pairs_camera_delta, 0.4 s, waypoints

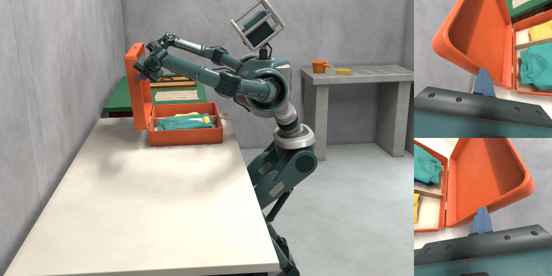R -307 -401 2516, -46 65 -61, -66 -70 -25, 0. L -280 -252 2033, -47 26 84, 78 58 25, 0. Base. Camera 688, -3 -95 -31

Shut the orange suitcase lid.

R: position x=+44 y=+2 z=-7 rotation rx=+0.0 ry=+0.0 rz=-3.7 grip=+1 | L: position x=+45 y=-2 z=+12 rotation rx=+0.4 ry=+2.9 rz=-3.5 grip=+1 | base forward=+0 left=+0 turn_left=+0.0
